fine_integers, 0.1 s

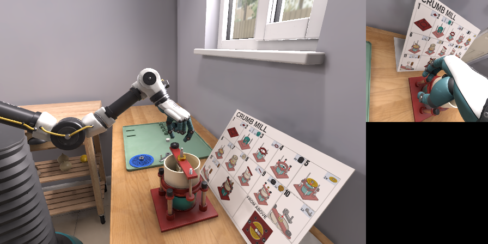R 617 -452 187, 0 0 -100, 55 -83 0, 36, tips 15 21 124, 24 72 125, 6 72 126, -10 40 66, -22 39 59. Base. Camera 229 -965 490, 58 73 -36, 79 -62 1
61661,-45247,18707,-30041,-9099,50,3600,1517,2126,12422,2377,7215,12535,627,7237,12564,-992,4022,6639,-2163,3891,5923,0,0,0

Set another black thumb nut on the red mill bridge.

62695,-44508,17589,-29210,-11421,-54,3604,1522,2136,12423,2381,7250,12534,626,7217,12558,-997,4046,6595,-2123,3940,5888,0,-1,2
